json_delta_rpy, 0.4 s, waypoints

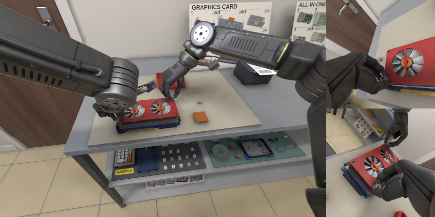R 512 -98 66, 0 -1 -100, -23 97 -1, 7, tips 14 30 105, 20 49 105, 5 49 105, -8 35 48, -18 35 43. L 431 82 65, -1 -1 -100, -81 -59 1, 7, tips 12 -29 104, 20 -50 104, 5 -49 105, -8 -35 47, -18 -35 43. Base. Camera 133 -12 386, 70 -10 -71, -14 -99 0

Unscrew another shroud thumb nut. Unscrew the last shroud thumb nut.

{"right": {"position": {"x": 0.1, "y": 0.8, "z": 0.2}, "rotation": {"roll": 0.4, "pitch": 0.4, "yaw": 8.7}, "grip": 0.00, "thumb": {"thumb_x": -0.2, "thumb_y": 18.2, "thumb_z": -6.9}, "index": {"index_x": -2.3, "index_y": -11.4, "index_z": -4.2}, "middle": {"middle_x": -0.2, "middle_y": -9.7, "middle_z": -4.5}, "ring": {"ring_x": -0.1, "ring_y": -0.4, "ring_z": 0.3}, "little": {"little_x": 0.4, "little_y": -0.4, "little_z": 0.4}}, "left": {"position": {"x": 0.0, "y": -0.2, "z": 1.4}, "rotation": {"roll": 0.3, "pitch": -0.4, "yaw": 8.8}, "grip": 0.00, "thumb": {"thumb_x": 1.4, "thumb_y": -13.2, "thumb_z": -4.4}, "index": {"index_x": -1.4, "index_y": 6.9, "index_z": -2.6}, "middle": {"middle_x": 0.0, "middle_y": 5.9, "middle_z": -2.5}, "ring": {"ring_x": 0.0, "ring_y": -0.6, "ring_z": -0.5}, "little": {"little_x": 0.3, "little_y": 0.0, "little_z": -0.2}}, "base": {"forward": 0.3, "left": -0.1, "turn_left": 0.0}}
